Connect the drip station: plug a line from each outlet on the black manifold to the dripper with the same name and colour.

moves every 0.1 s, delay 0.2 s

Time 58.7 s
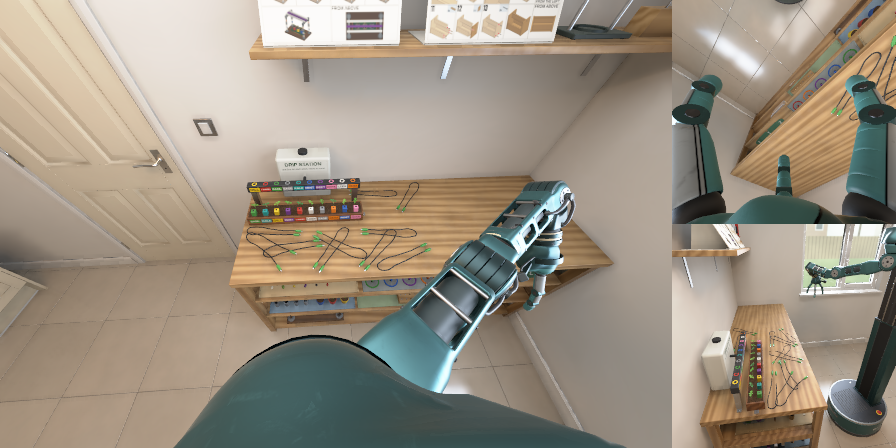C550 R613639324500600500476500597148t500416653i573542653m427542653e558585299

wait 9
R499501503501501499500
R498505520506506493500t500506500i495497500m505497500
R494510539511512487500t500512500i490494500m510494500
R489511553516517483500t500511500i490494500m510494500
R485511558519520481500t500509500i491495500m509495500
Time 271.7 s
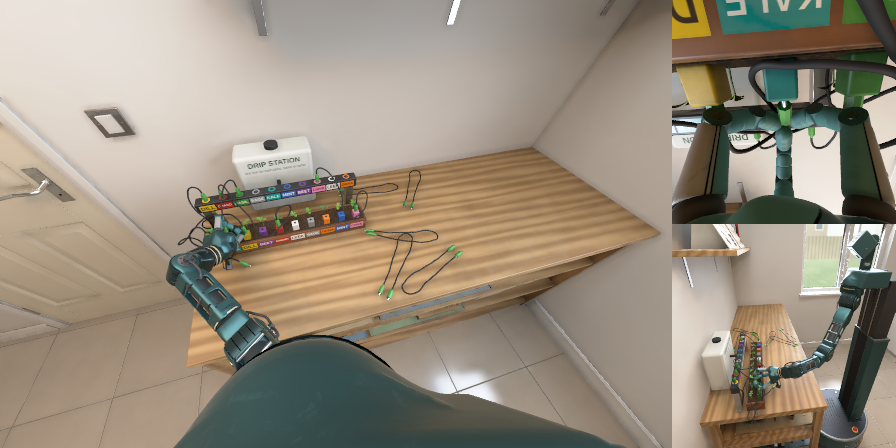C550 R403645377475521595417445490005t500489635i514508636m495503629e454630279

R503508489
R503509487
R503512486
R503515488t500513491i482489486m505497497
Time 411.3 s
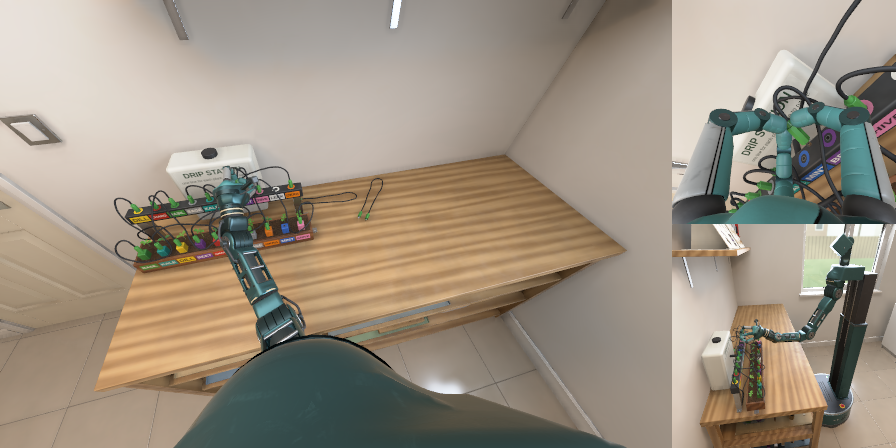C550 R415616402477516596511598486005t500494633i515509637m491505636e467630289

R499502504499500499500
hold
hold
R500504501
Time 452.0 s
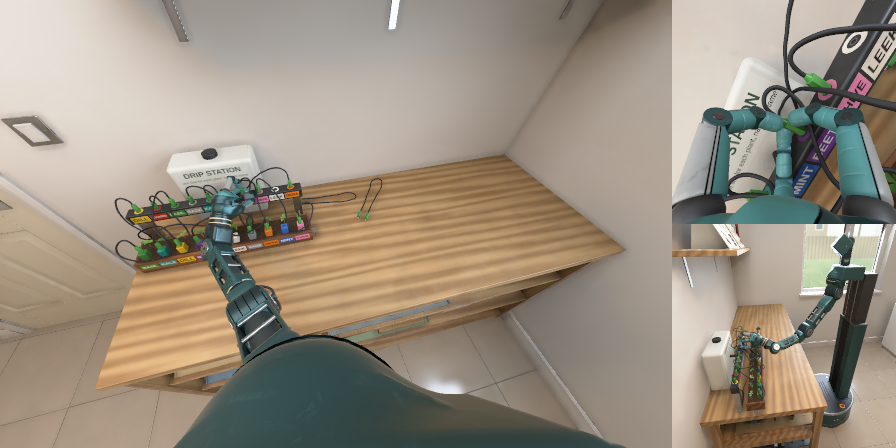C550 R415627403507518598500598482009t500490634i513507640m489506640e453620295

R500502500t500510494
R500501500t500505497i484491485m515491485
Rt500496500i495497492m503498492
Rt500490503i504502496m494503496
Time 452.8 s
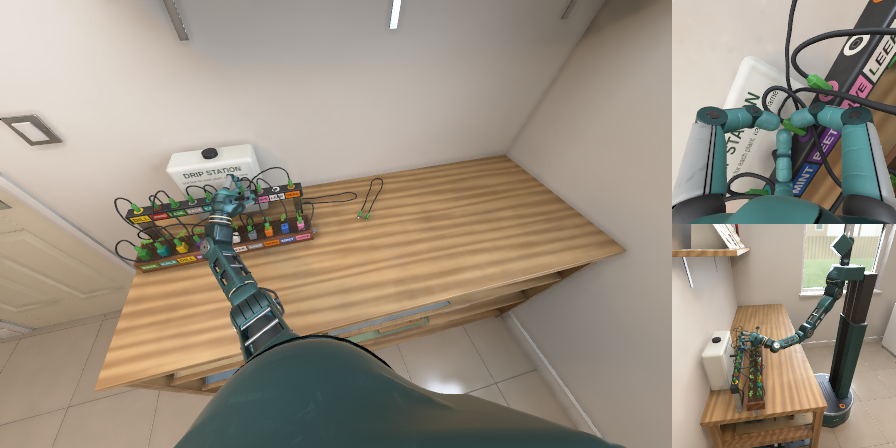C550 R416626402507521598502598479017t500484634i516509636m486508636e455622293

hold
R499502498t500493504m495503502
R499499493t500497502m496502501
R499495487t500505498i496498498m503498499
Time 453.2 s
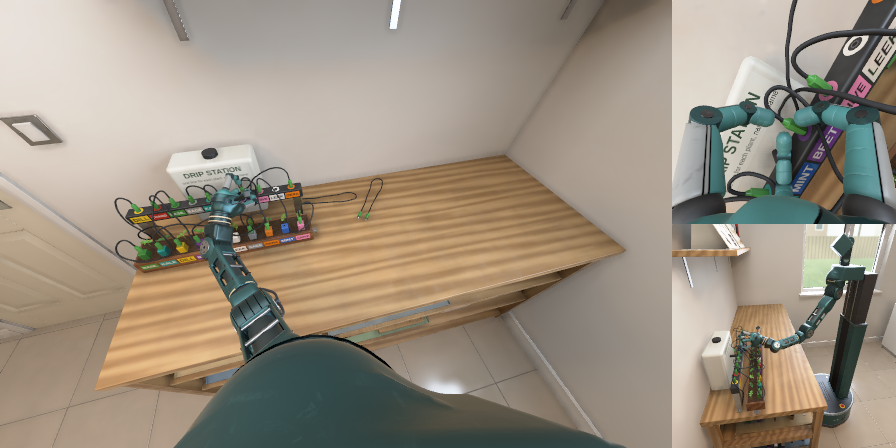C550 R416626402507521598502598479025t500479636i519511635m483510634e455623292

R499490481t500512494i490494494m511494494
R498486475t500515491i485491490m516491490
R498484471t500497502i502501503m498501503
R498484471
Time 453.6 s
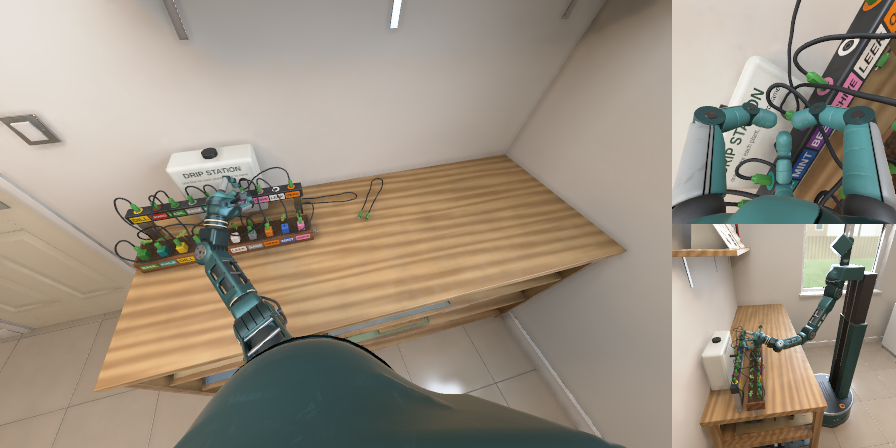C551 R416623395507521598503598479013t500485633i513508632m487507632e457627287

R498487474
R499492484t500497501
Rm498501501
hold
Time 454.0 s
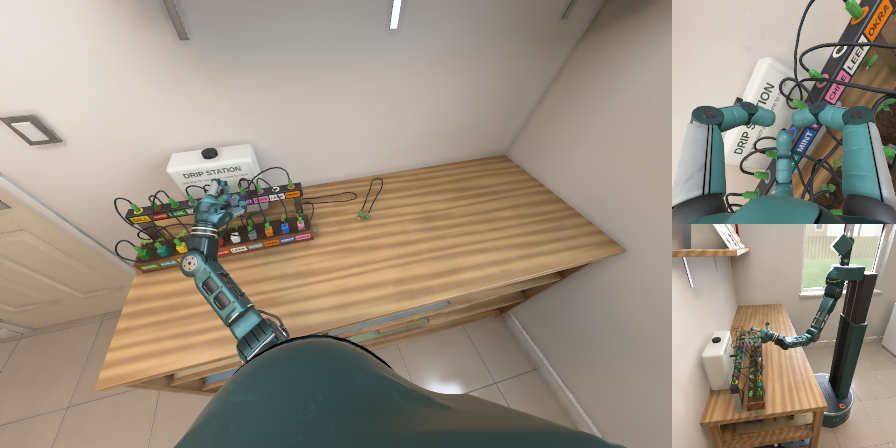C550 R415617383507521598503598479022t500480637i517510636m484509636e459632280

hold
hold
hold
R505496482503496502500
R512493463506491505500
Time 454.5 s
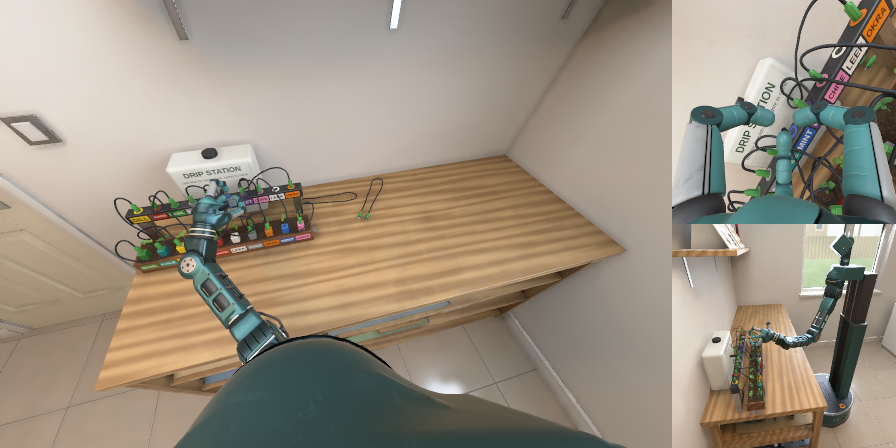C550 R415617383507521598503598479024t500480636i517510636m483510637e459633279

R520491451508488505500
R528489449509488504500
R537490455508489502500
R545493463506491500500
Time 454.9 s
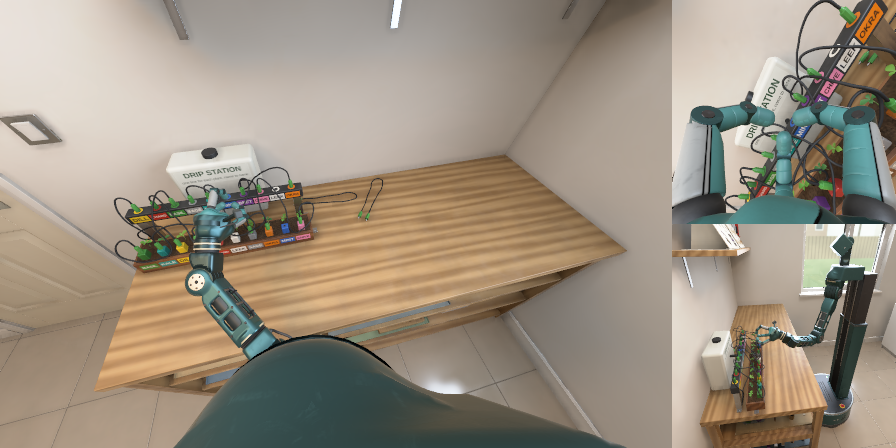C550 R419614370495514599500599486024t500480636i517510636m483510637e470641268

R552497474504495498500
R557500485502499496500
R558505497500502495500
R557510507497505494500
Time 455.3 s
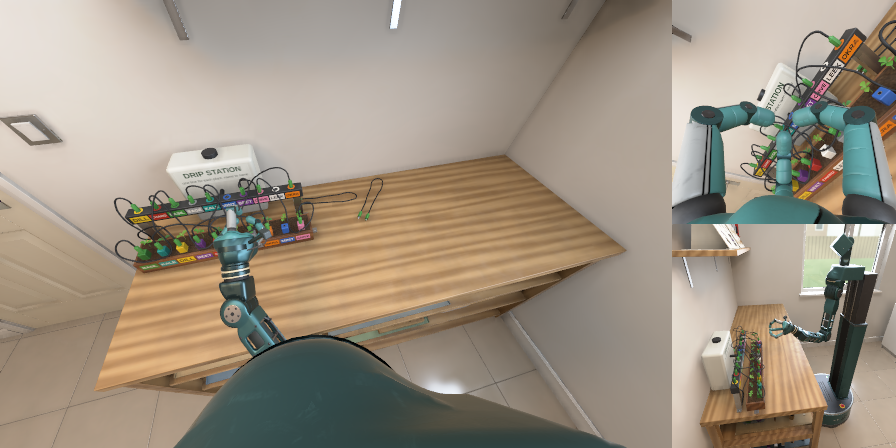C550 R437611354482505598501600495024t500480636i517510636m483510637e490647251

R554516518495506493500
R550519525493506493500
R547523531491506495500
R543523534490505496500
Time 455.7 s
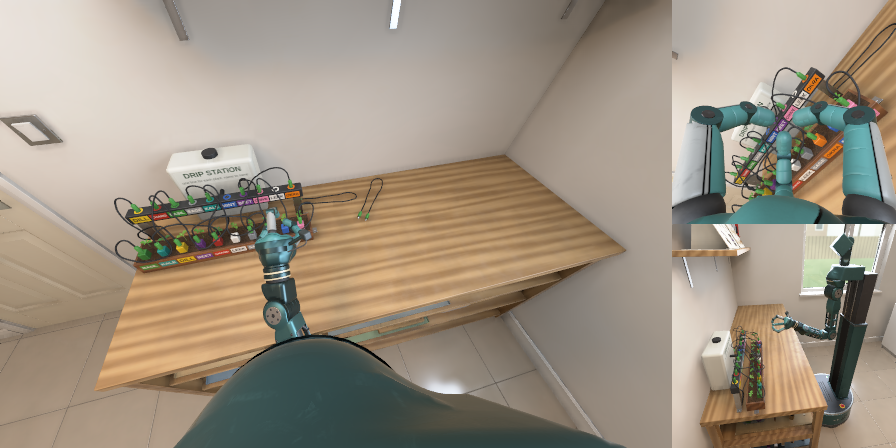C550 R461615356488510599509599491024t500480636i517510636m483510637e497647241

R542525535489505497500
R542526536489504498500
R543526536488503498500
R543525536487503499500
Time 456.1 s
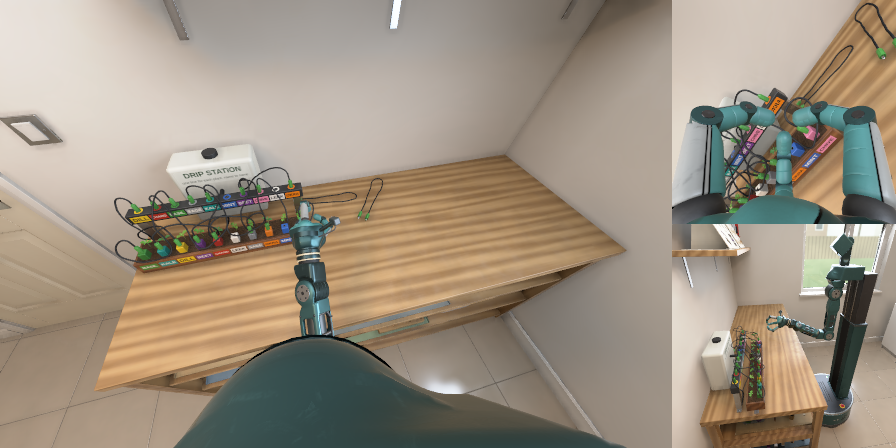C550 R480625370495525597514596476024t500480636i517510636m483510637e495647248

R543525536486504501500
R543525536485504502500
R542525536485503502500
R541525536484503503500
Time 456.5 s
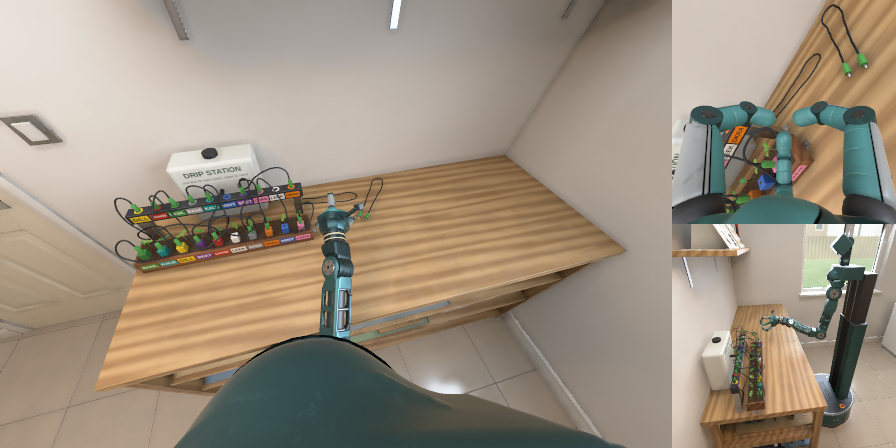C550 R498636385500542591514590458024t500480636i517510636m483510637e496646262

R540525537484503504500
R538524538485504504500
R531523536486503503500
R522520532487502502500
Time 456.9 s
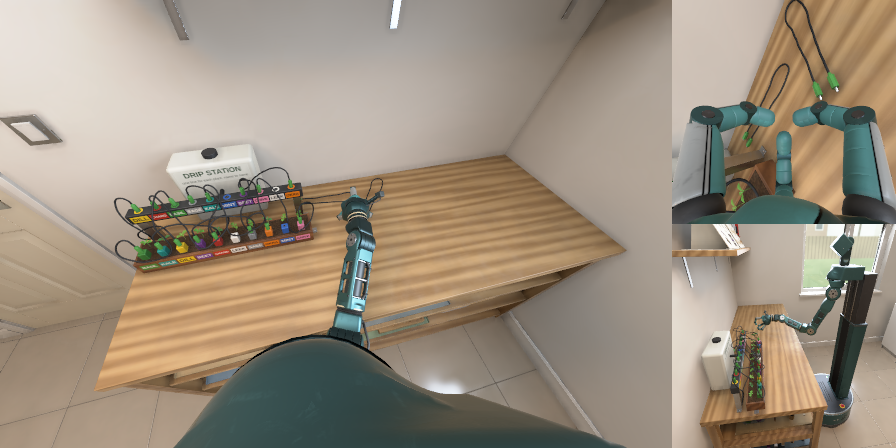C550 R516647400501562579508578438024t500480636i517510636m483510637e503639281

R512515524490501502500
R504509515494501501500
R501504507497501501500
R499501502499500500500
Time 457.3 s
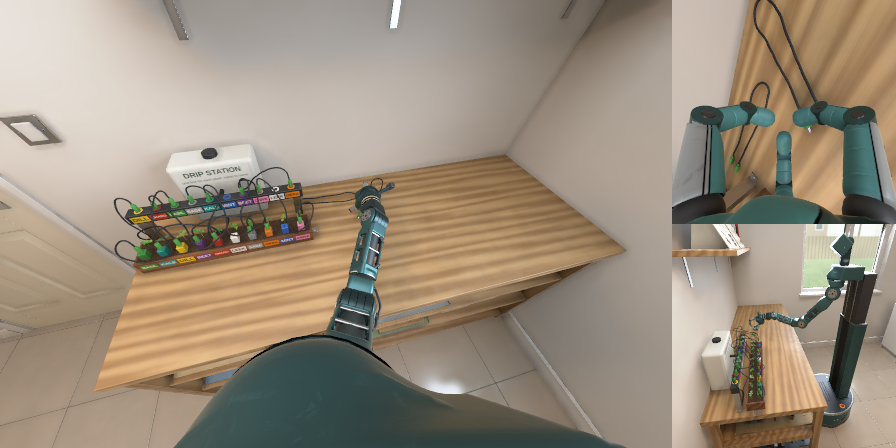C551 R526656413500575566502566425024t500480636i517510636m483510637e509628298

hold
hold
Rt500501501
Rt500506504i497498503m503498503
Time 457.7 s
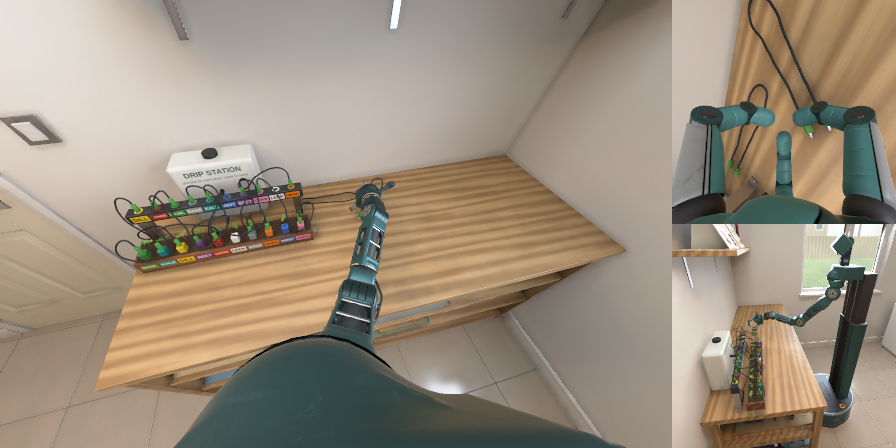C550 R527658415500577564502564423024t500480636i517510636m483510637e510626301

Rt500525508i500500516m500500516
Rt500540505i502501523m498501523
Rt500544496i499499519m501499519
Rt500533490
Rt500518490
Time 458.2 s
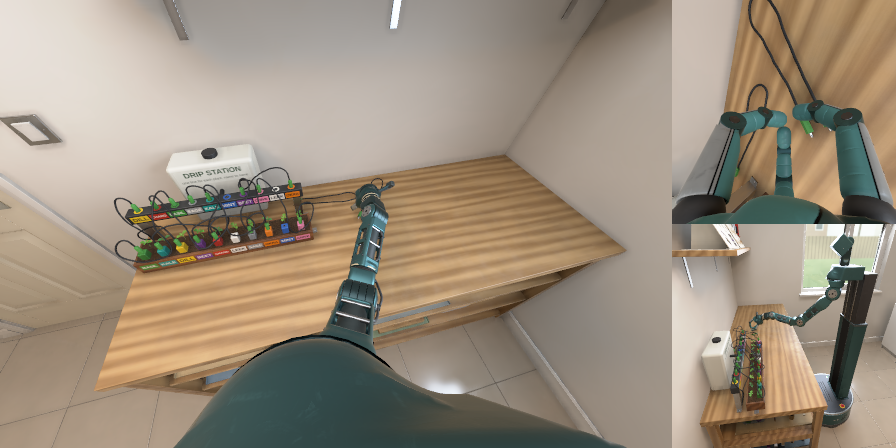C550 R526658415500577564502564423014t500502646i519511653m481511653e510626301

Rt500504497i496498499m504498499
Rt500495504i496498496m504497496
Rt500486509i495497485m507496485
Rt500474514i499499466m504498466
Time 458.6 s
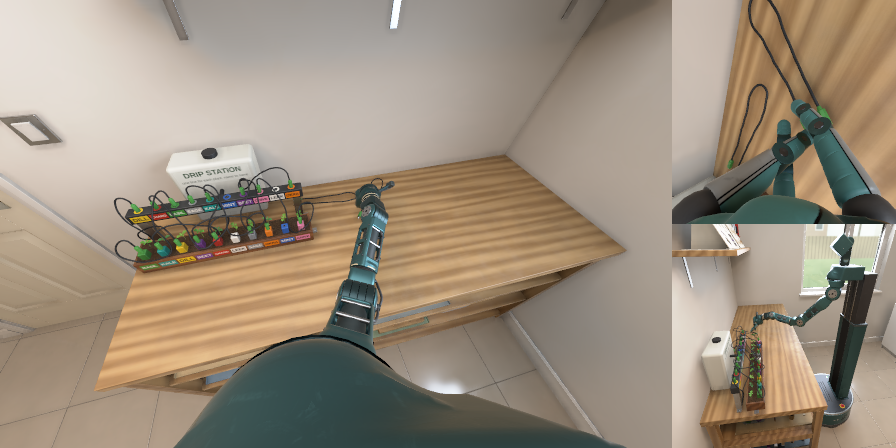C550 R526658415500577564502564423031t500534636i516509661m484509662e510626301

Rt500475511i503502458m495503458
Ri508505470m490506468
Rt500483510i504502481
Rt500490505i503502495m497502495
